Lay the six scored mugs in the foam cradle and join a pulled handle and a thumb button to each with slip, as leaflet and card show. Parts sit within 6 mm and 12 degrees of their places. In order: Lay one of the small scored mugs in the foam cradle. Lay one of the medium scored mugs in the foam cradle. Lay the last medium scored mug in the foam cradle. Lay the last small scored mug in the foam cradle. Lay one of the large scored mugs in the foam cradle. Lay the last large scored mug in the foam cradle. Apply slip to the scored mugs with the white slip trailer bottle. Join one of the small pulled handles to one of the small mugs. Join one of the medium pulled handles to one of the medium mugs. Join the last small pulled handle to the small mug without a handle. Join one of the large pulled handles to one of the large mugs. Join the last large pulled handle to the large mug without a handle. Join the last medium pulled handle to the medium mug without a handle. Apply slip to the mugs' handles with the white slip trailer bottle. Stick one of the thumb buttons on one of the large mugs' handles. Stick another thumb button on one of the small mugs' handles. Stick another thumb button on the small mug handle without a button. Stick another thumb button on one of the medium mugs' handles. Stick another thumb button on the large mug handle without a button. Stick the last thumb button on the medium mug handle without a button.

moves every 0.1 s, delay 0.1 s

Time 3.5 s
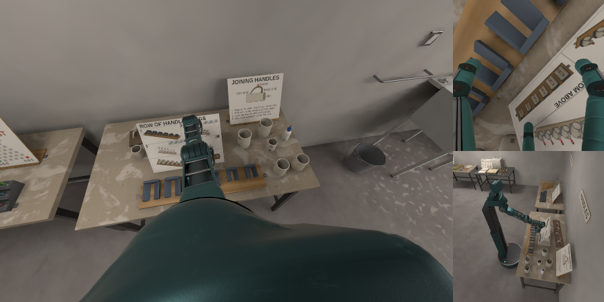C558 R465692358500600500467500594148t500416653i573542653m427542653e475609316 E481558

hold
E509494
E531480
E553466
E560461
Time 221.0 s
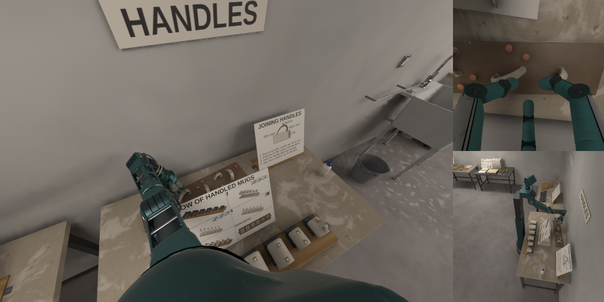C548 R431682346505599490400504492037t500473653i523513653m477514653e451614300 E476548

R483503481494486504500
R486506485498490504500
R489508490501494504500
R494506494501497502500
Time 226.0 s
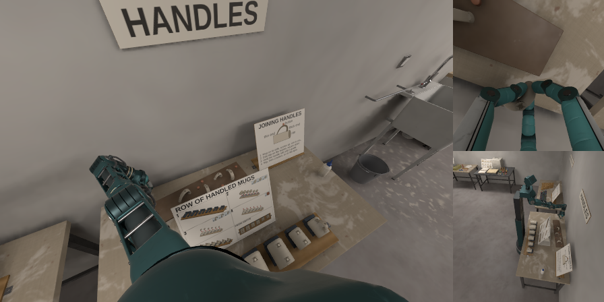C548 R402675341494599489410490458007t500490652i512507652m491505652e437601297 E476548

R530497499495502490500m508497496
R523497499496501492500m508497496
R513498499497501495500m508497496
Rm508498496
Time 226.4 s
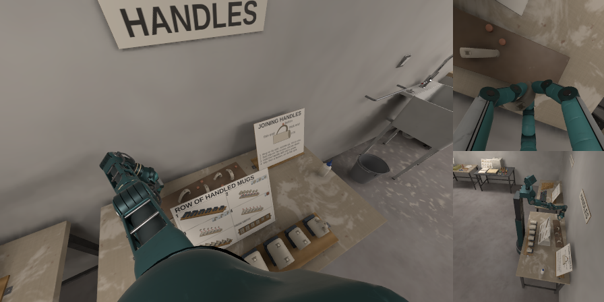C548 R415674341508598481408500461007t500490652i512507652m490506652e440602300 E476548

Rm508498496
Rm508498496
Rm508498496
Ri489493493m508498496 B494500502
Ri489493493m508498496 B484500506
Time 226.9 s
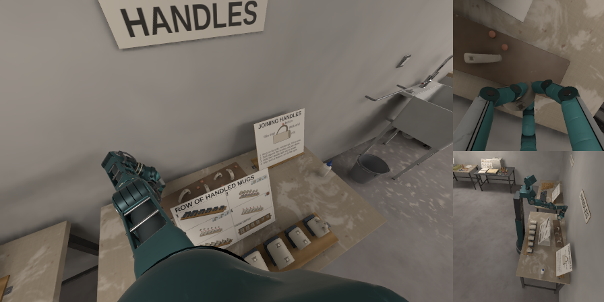C548 R417674341510597480408501462007t500490652i512507652m490506652e439600301 E476548

Ri489493493m508498496 B473500511
Rt501505498i489493494m508498497 B462499515
Rt501505498i489492494m508498497 B453499519
Rt501505498m508498497 B446499520
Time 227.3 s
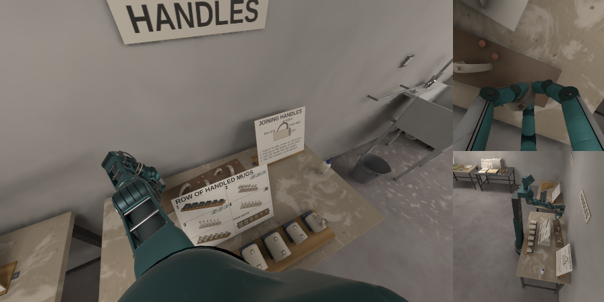C549 R417674340510597479408501462007t500490651i512507652m490506652e440600299 E476548

R500499499t501505497i488492493m508498496 B440499522
R500500500t501505497i488492493m508498496 B436499525
Rt501505497i488492493m508498496 B435498526
Rt501505498i488492493m508499496 B435498525
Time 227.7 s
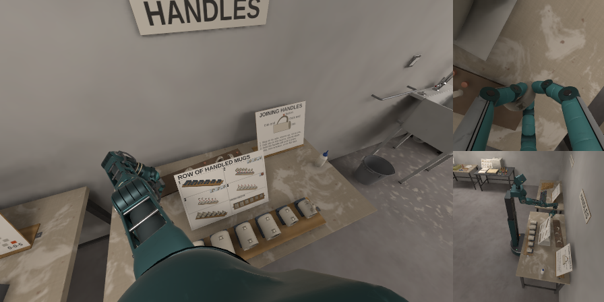C548 R417674341510597480408501462007t500490651i512507652m490506652e439599300 E476548

Rt501505498i488492493m508499496 B437499522
Rt501505498i488492493m507499497 B442499520
Rt501505498i488492493m507499497 B449499520
Rt501505498i488492493m507499497 B457499517
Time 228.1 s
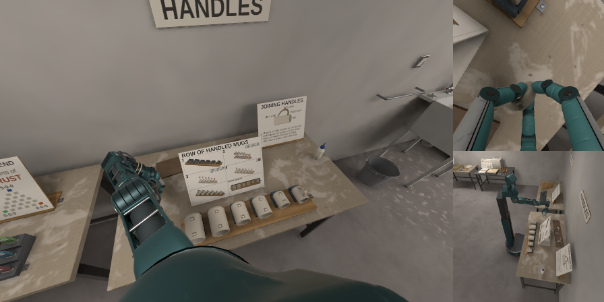C548 R416673342510598480408501462007t500490652i512507652m490506652e439600302 E476548

Rt501505498i488492493m508499497 B466499513
Rt501505498i488492493m508499497 B476500509
Rt501505497i487492492m508499496 B487500504
Rt501505497i487492492m508499496
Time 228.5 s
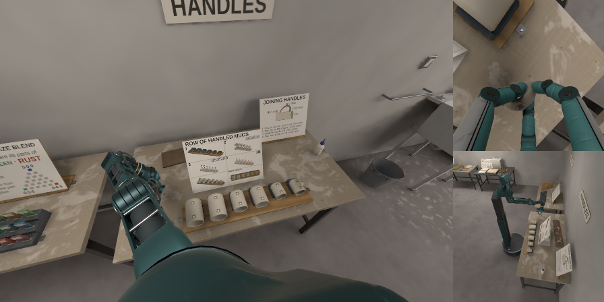C548 R416673342510598480408501462007t500490652i512507652m490506652e439600302 E476548

Rt501505497i487492492m508499496
Rt501505498i488492493m507499497
Rt501505498i488492493m507499497
Rt501505498i488492493m507499497
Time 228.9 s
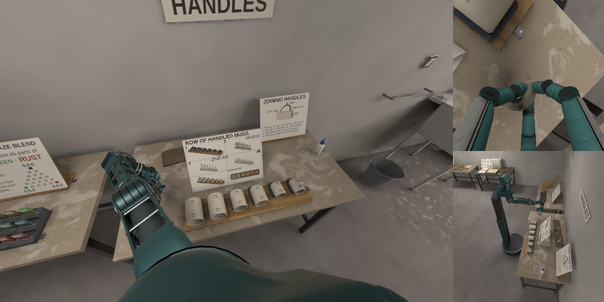C548 R417674341510597480408501462007t500490652i512507652m490506652e439600300 E476548

Rt501505497i487492492m507499497
Rt501505497i487492492m507499497
Rt501505498i488492493m507499497
Rt501505498i488492493m507500497
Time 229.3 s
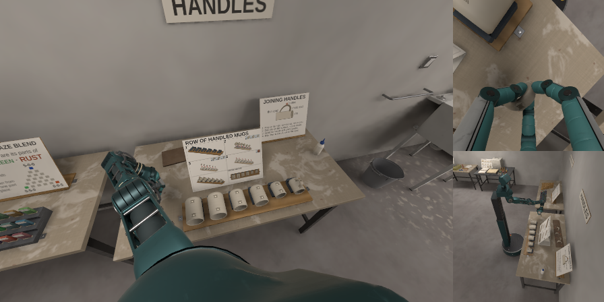C548 R416673341510597480408501462007t500490652i512507652m490506652e439600301 E476548

Rt501505498i488492493m507500497
R505500502t501505497i488492492m507500497
R514500506498499500500t501505497i487492492m507500497
R525501512497499500500t501505497i488492492m507500497
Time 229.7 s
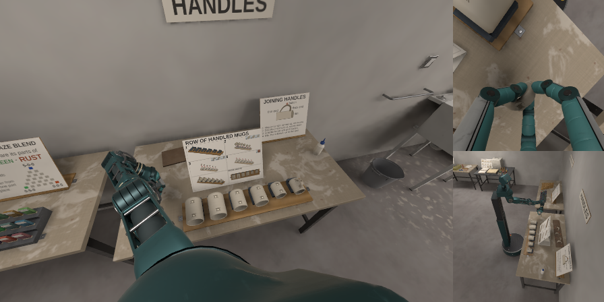C548 R417674341510597480408501462007t500490652i512507652m490506652e440601301 E476548

R535500517496498500500t501505498i488492493m507500497
R544500519496498501500t501505498i488492493m507500497
R551498521496498502500t501505498i488492493m507500497
R555498519497497502500t501505498i488492493m507500497
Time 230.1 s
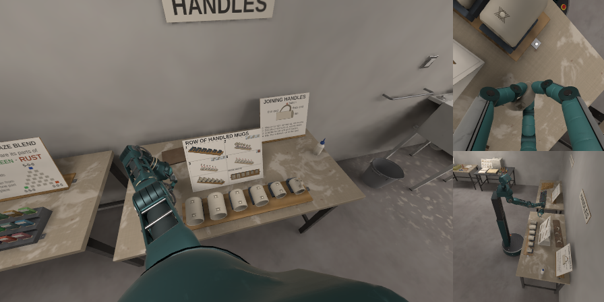C548 R432674348510596474409498459007t500490652i512507652m490506652e450609303 E476548

R557497517498497502500t501505498i488492493m507500498
R557498513499497502500t501505497i487491492m508500497
R557500510499496501500t501505497i488491492m508500497
R558501507500496501500t501505498i488492493m508500497
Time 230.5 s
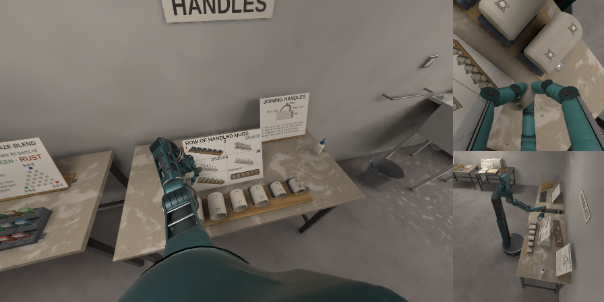C548 R457673355507596471411493456007t500490652i512507652m490506652e465619305 E476548

R558500504501496501500t501505498i488492493m508500497
R559499501501495502500t501505498i488492493m508500497
R558497498501495502500t501505498i488492493m508500497
R559496496502495503500t501505498i488492493m508500497
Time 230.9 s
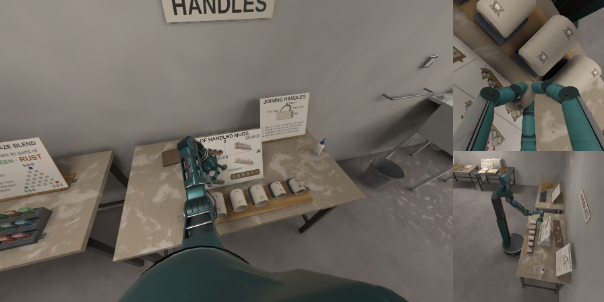C548 R482673357506596472414491450007t500490652i512507652m490506652e480627301 E476548

R559495493503494503500t501505498i488492493m508500497
R557494490503494503500t501505497i488491493m508500497
R554493488503494503500t501505497i488491493m508500497
R550494487504494502500t501505497i488491492m508500497
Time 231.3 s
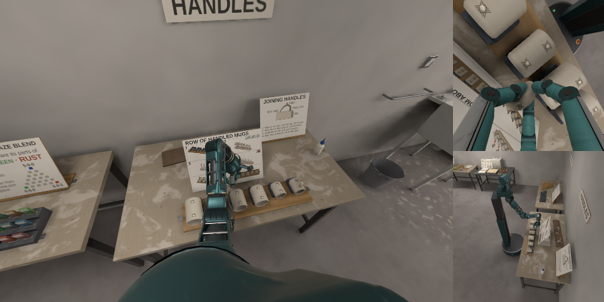C548 R508670354503597476419489442007t500490652i512507652m490506652e493633295 E476548

R544496486504495500500t501505498i488491493m508500497
R538498487504496500500t501505498i488491493m508500497
R532501489503497500500t501505498i488492493m508500497
R525504491502497499500t501505497i487491492m508500497
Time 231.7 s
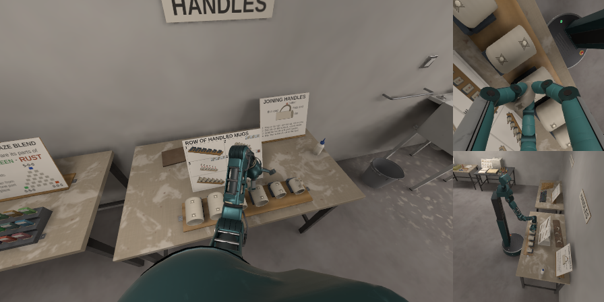C548 R528669349503598482424491435007t500490652i512507652m490506652e502637289 E476548

R518507493502498499500t501505497i487491492m508500497
R510507496t501505497i488491492m508500497
Rt501505498i488491493m508500497
Rt501505498i488492493m508500497
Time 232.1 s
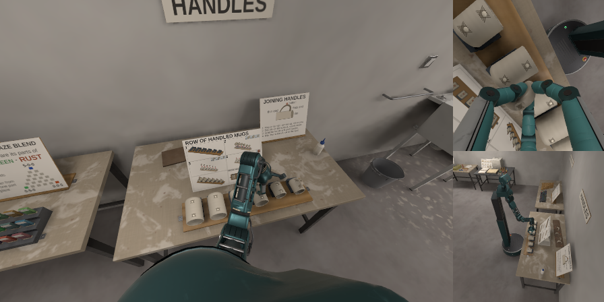C548 R536671346504599485426493433007t500490652i512507652m490506652e505639284 E476548

Rt501505498i488492493m508500497
R500500500t501505498i488491493m508500497
R505502499t501505498i488491493m508500497
R513506496500499500500t501505498i488491493m508500497
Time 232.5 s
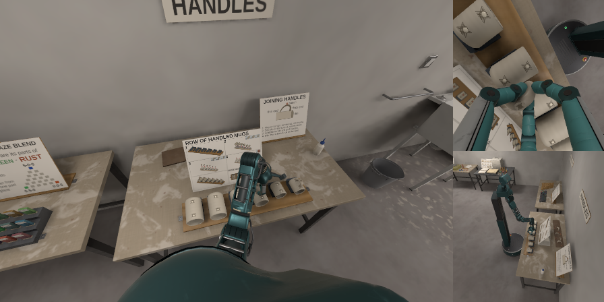C548 R537671346504599485426493433007t500490652i512507652m490506652e505639284 E476548

R515511495t501505497i487491492m508500497
R512515496500499500500t501505497i487491492m508500497
R507515498t501505497i488491492m508500497
R503511499t501505498i488491493m508500497
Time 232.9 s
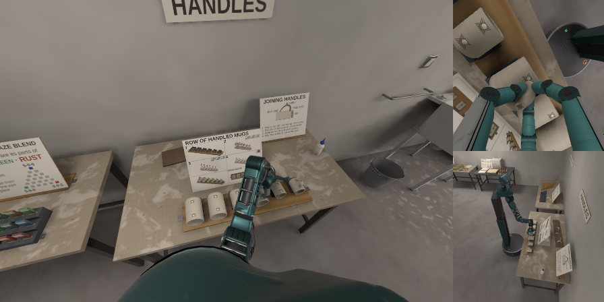C548 R542676344504599485427493432007t500490652i512507652m490506652e506640282 E476548

R500507500t501505498i488492493m508500497
R499504500t501505498i488492493m508500497
R500502500t501505497i488491492m508500497
Rt501505497i488492493m508500497
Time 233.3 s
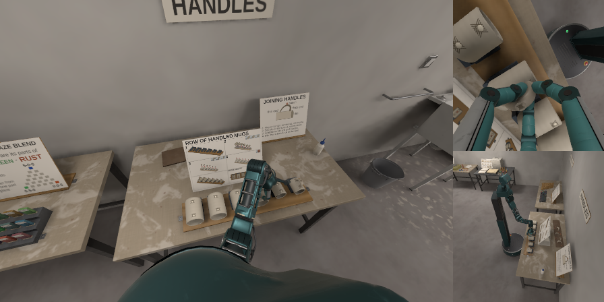C548 R543679344504599485427493432007t500490652i512507652m490506652e507640281 E476548

Rt501505498i488491493m508500497
Rt501506497i487491492m510499496
Rt501507497i486490492m511499495
Rt501508496i486490491m512498494
Rt501508496i486490491m512499494
Rt501507496i485490491m512499495
R500501500t501507496i485490491m511499495
Rt501507496i485490491m511499495
Rt501507496i485490491m511499495
Rt501507497i485490491m511499495
Rt501507497i485490491m511499495
Rt501507497i485490491m511500495
Rt501507496i485490490m511500495
Rt501507496i485490490m511500495
Rt501507497i485490491m511500496
Rt501507497i485490491m511500496
Rt501507497i485490491m511500496
Rt501507496i485490491m511500495
Rt501507496i485490491m511500495
Rt501507497i485490491m511500496
Rt501506497i485490491m511500496
Rt501506497i485490491m511500496
Rt501507497i485490491m511500496
Rt501507497i485490491m511500496
Rt501507496i485490490m511500495
Rt501507496i485490491m511500495
Rt501507496i485490491m511500495
Rt501506497i485490491m511501496
Rt501506497i485490491m511501496
Rt501506497i485490491m511501496
Rt501507497i485490491m511500496
Rt501507497i485490491m511500496
Rt501507497i485490491m511500496
Rt501507496i485490490m511500495
Rt501506496i485490490m511500495
Rt501506496i485490490m511500495
Rt501506497i485490491m511501496
Rt501507497i485490491m511501496
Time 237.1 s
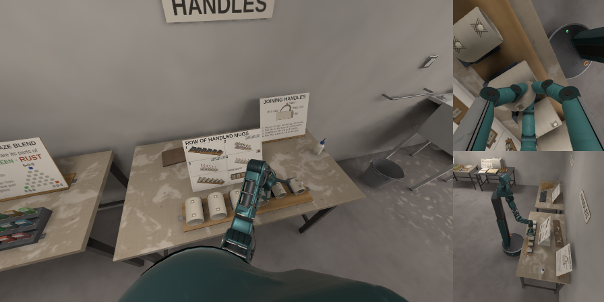C548 R543680344504599485427493432007t500490651i513507652m491505651e506641281 E476548

Rt501507497i485490491m511501496
Rt501507497i485490491m511501496
Rt501506497i485489491m511501496
Rt501506497i485489491m511501496
Rt501506497i485489491m511501496
Rt501507497i485489491m511501496
Rt501507497i485489491m511501496
Rt501506497i485489491m511501496
Rt501506496i485489490m511501495
Rt501506496i485489490m511501495
Rt501506496i485489490m511501495
Rt501503499i492494496m506500498
Rt500500501i500500501m500500501
Rt500499500i501501500m499500500
R500501500500500501500t500498500i501501500m499501500
Ri501501499m498501499
Rt500497500i502501499m497502500
Rt500490501i508505500m491505501
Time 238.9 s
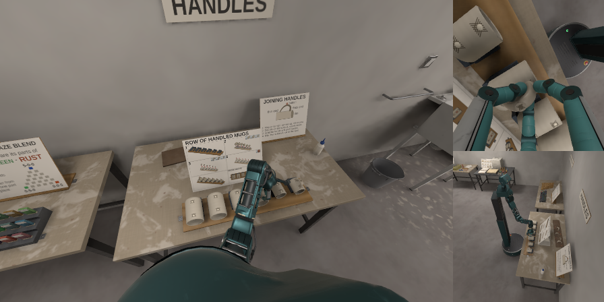C548 R543680344503599485427492432011t500488652i515509652m489506651e507640281 E476548

Rt500486501i511506501m488507501
Ri508505501
Ri503502500
hold
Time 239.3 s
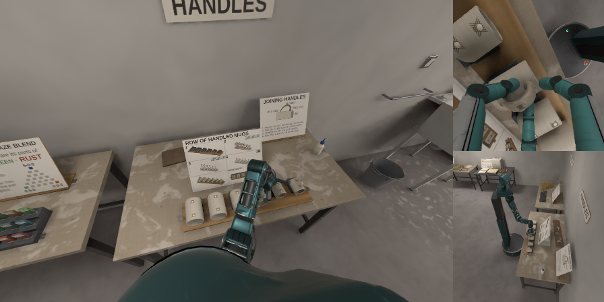C548 R543680344504599485427492432036t500475653i524514653m478513652e507641281 E476548

Rt500499500
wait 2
R500499499
R500498498
R500496498
R499491499
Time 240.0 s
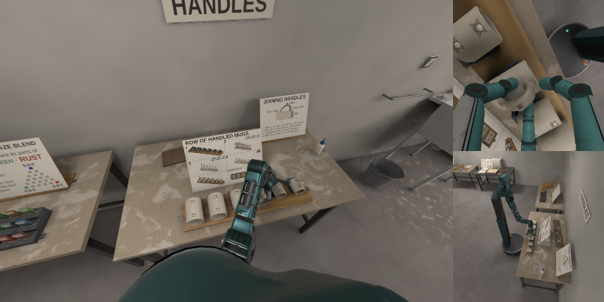C548 R543679344504599485427492432038t500473653i524514652m477514652e507641281 E476548

R501486500
R504482502
R508479503
R512477505
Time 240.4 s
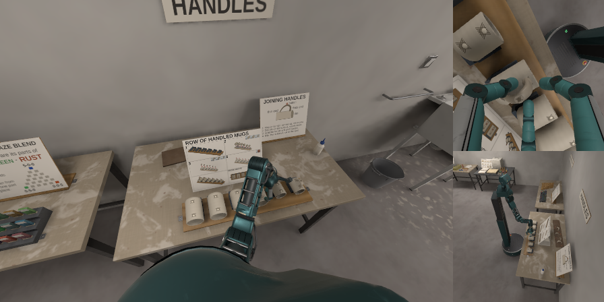C548 R543674344504599485427493432038t500473653i524514652m477514652e508640283 E476548

R512481505
R506491503
R501498501
hold
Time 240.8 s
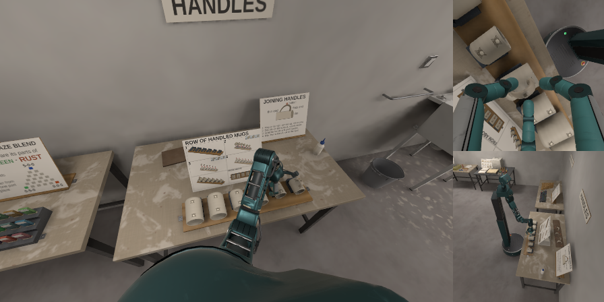C548 R547666345503599485427492432038t500473653i524514652m477514652e510637287 E476548

hold
R496491503501499500500t500501500
R492484507502498500500t500504499i496498499m505497499
R486489512503496500500t500503500i499499500m502499500
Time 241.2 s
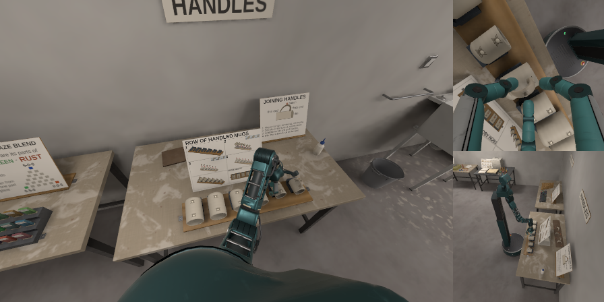C548 R547665346504599486428493431038t500473653i524514652m477514652e511636288 E476548

R482497515503496500500t500502499i498499499m502499499
R487500510502498500500t500506498i494496498m506496498
Rt500501500i500500501m501500500
Rt500503499i496498499m504498499
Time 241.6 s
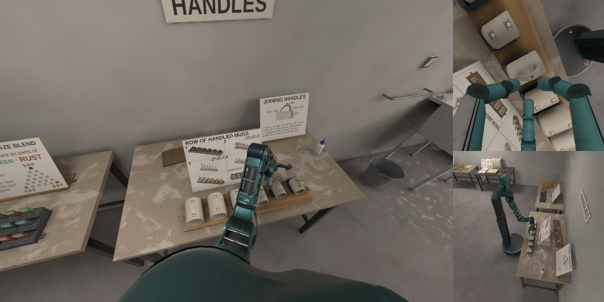C548 R541662351504599490431496428030t500477652i521512651m480512651e508636290 E476548

Rt500496502i502501502m497502502
Rt500497501
Ri502501501
Rm499501500 B500500498
